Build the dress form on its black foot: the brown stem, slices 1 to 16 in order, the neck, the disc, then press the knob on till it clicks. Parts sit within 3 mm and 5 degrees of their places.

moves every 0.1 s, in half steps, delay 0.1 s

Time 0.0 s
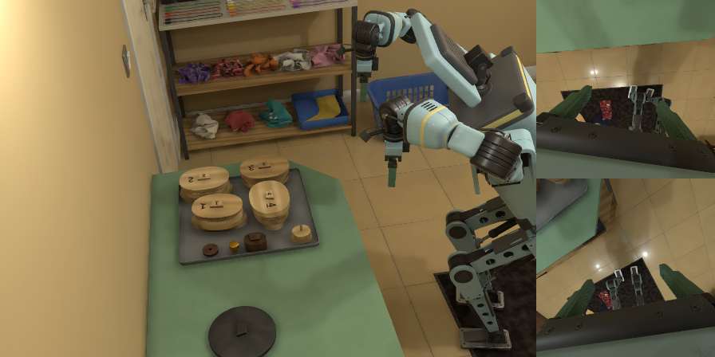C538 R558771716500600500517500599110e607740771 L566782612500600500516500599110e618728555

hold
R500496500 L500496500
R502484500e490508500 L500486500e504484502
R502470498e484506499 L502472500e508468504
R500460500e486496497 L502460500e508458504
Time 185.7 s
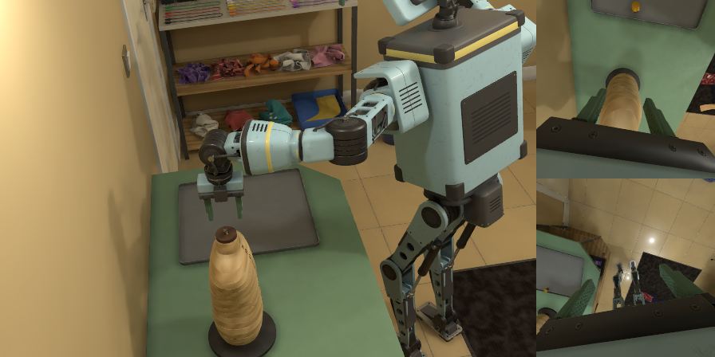C538 R555710769500600500579500561110e624689764 L449761549499600499600501505063e526703544

L490572583
L491570582
L491568582
L491568582
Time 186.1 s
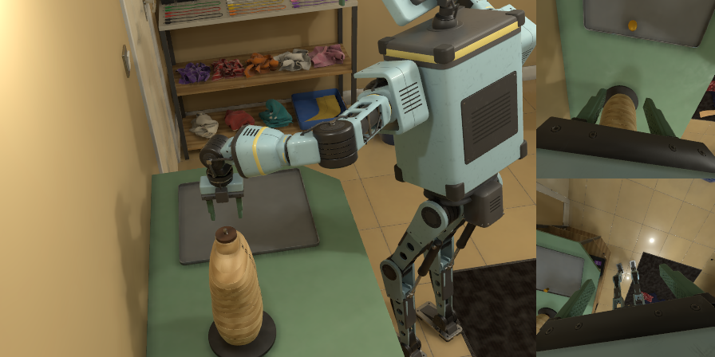C538 R555710769500600500579500561110e624689764 L446777567500600499600500505063e519706546

L491570582
L493572581
L491576576
L493580572
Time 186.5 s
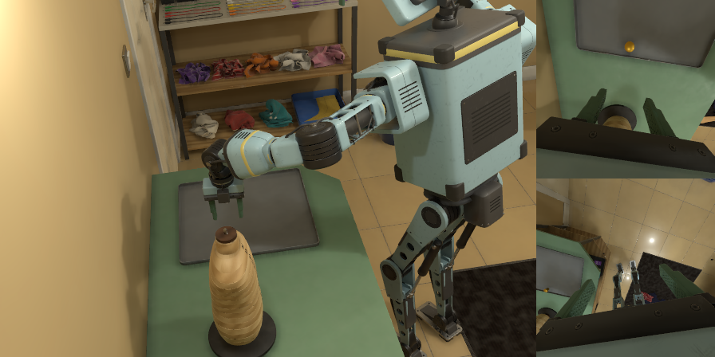C538 R555710769500600500579500561110e624689764 L444792584500600499600500505063e509710552

L493584564
L494590557
L496596544
L497598531
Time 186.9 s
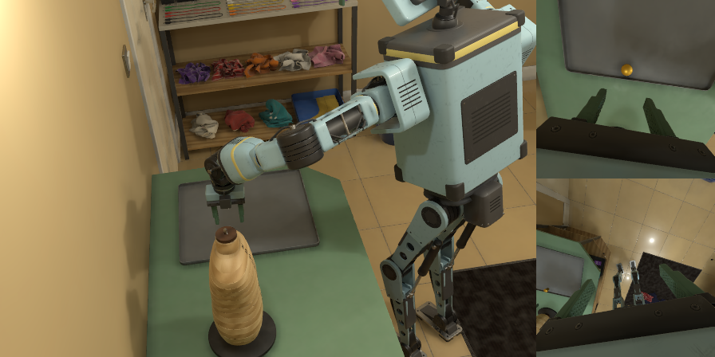C538 R555710769500600500579500561110e624689764 L443811598500600499600500505063e498717561

L499588516
L500574506
L500542500
L500514500
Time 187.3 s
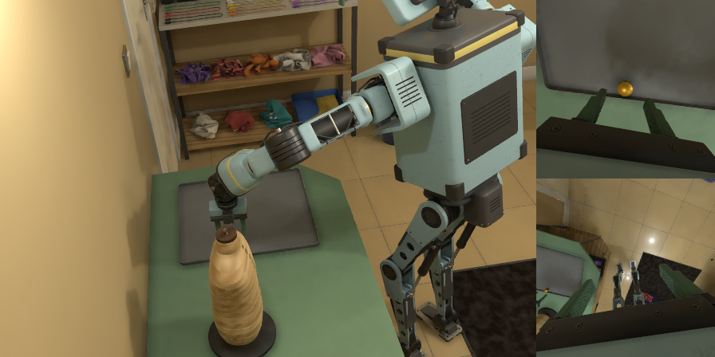C538 R555710769500600500579500561110e624689764 L442830602500600499600500505063e491724570

hold
hold
L500518500
L499536501
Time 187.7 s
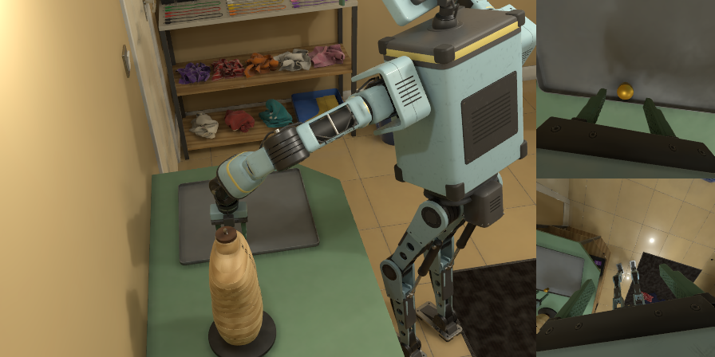C538 R555710769500600500579500561110e624689764 L442831602500600499600500505063e491725571

L499542501
L499534499
L500518500
L500506500
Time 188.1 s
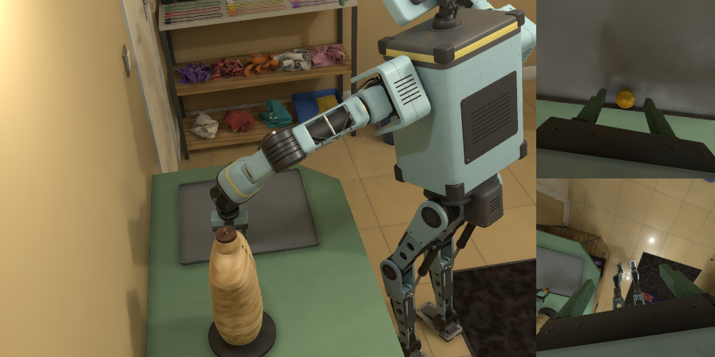C538 R555710769500600500579500561110e624689764 L442839602500600499600500505063e488729575

hold
hold
L500500500500500500460
L500500500500500500460
L500500500500500500460
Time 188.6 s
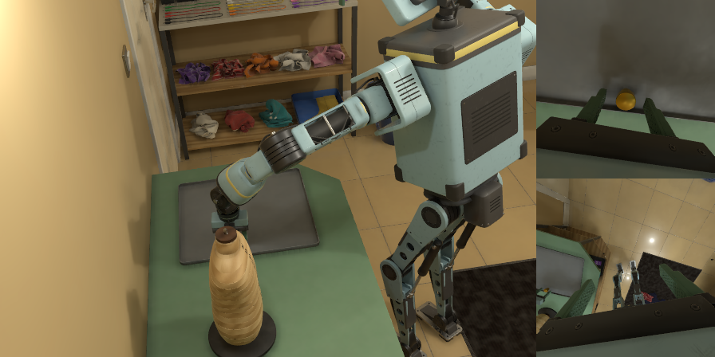C538 R555710769500600500579500561110e624689764 L442840602500600499600500505061e488729575

L501500499500500500460
L500500500500500500468
hold
L500500500
L500498500
L500492500
